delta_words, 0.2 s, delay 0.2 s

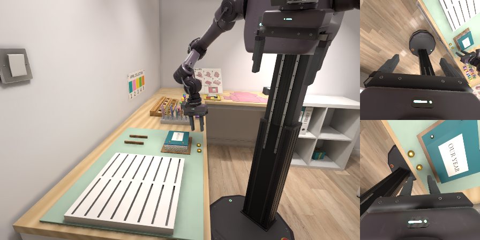R 96 366 831, 16 99 -6, -86 17 48, 38. L 227 44 422, 6 98 17, -61 -10 78, 110. Base. Camera 465, 1 36 93, 100 -3 0

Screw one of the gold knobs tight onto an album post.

R right 12 down 30 near 14 tipaway 3 ccw 8 tipleft 9 L right 0 tipaway 0 B500500500
